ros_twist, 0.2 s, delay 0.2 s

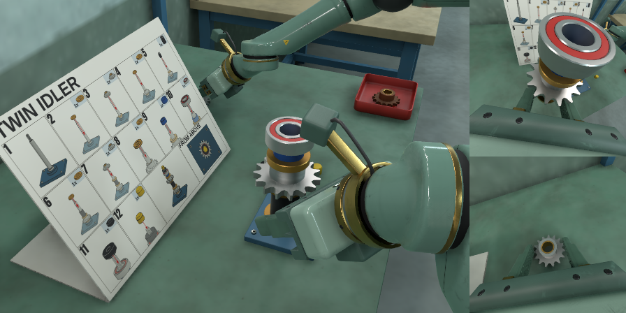R 740 -427 28, 71 -28 -64, -36 -93 1, 58. L 521 197 243, 53 -55 -65, -72 -70 0, 42. Base. Camera 529 591 610, 10 -80 -60, -99 -12 0

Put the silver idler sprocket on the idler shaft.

right_twist: {linear: {x: 0.000, y: 0.000, z: 0.000}, angular: {x: 0.00, y: 0.00, z: 0.00}}
right_gripper: {position: 0.058}
left_twist: {linear: {x: 0.000, y: 0.000, z: 0.000}, angular: {x: 0.00, y: 0.00, z: 0.00}}
left_gripper: {position: 0.032}
cmd_vel: {linear: {x: 0.000, y: 0.000}, angular: {z: 0.00}}
